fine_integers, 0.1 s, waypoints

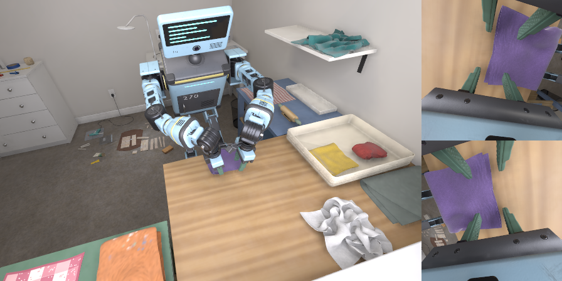R 632 -28 794, -17 19 -97, 98 0 -18, 48. L 639 64 793, -18 -18 -97, -98 1 18, 49. Base. Camera 1281 -173 1488, -77 14 -63, 25 97 -8
63240,-2815,79357,-20530,-20187,-141,4794,63856,6373,79259,20477,-20301,-23,4883,0,0,0

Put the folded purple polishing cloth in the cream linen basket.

63690,-2862,80650,-20727,-20729,-1036,4794,64090,6424,80497,20842,-20879,969,4883,47,-5,0
